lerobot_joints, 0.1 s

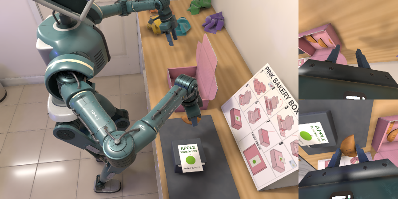R joints 81 62 -77 108 81 -84 39, 481 -282 159, 23 6 -97, -12 99 3, 45. L joints 61 52 -48 111 72 -94 19, 486 224 179, 29 -17 -94, 50 87 0, 50. Torso joints 376. Base. Camera 275 -841 917, 4 67 -74, 100 -10 -3
{"right_j1.pos": 81.4, "right_j2.pos": 62.2, "right_j3.pos": -77.4, "right_j4.pos": 108.4, "right_j5.pos": 80.8, "right_j6.pos": -84.4, "right_j7.pos": 39.1, "right_grip.pos": 41, "left_j1.pos": 60.9, "left_j2.pos": 51.5, "left_j3.pos": -48.4, "left_j4.pos": 111.0, "left_j5.pos": 72.4, "left_j6.pos": -94.4, "left_j7.pos": 19.3, "left_grip.pos": 45, "t1.pos": 376.0, "forward.pos": 0.0, "left.pos": 0.0, "turn_left.pos": 0.0}

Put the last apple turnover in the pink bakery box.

{"right_j1.pos": 81.8, "right_j2.pos": 51.6, "right_j3.pos": -77.7, "right_j4.pos": 109.2, "right_j5.pos": 77.8, "right_j6.pos": -87.3, "right_j7.pos": 50.9, "right_grip.pos": 39, "left_j1.pos": 61.0, "left_j2.pos": 51.5, "left_j3.pos": -48.3, "left_j4.pos": 111.0, "left_j5.pos": 72.5, "left_j6.pos": -94.4, "left_j7.pos": 19.2, "left_grip.pos": 45, "t1.pos": 375.8, "forward.pos": 0.0, "left.pos": 0.2, "turn_left.pos": 0.0}
